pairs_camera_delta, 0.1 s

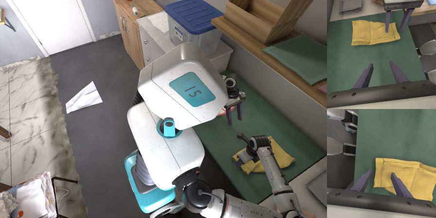R 438 287 976, 10 55 83, 87 -45 19, 71. L 421 69 1055, 26 84 47, -88 41 -25, 62. Base. Camera 1452, -4 -58 -81

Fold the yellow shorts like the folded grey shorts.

R: position x=+0 y=+4 z=+6 | L: position x=+0 y=+0 z=+0 | base forward=+0 left=+0 turn_left=+0.0
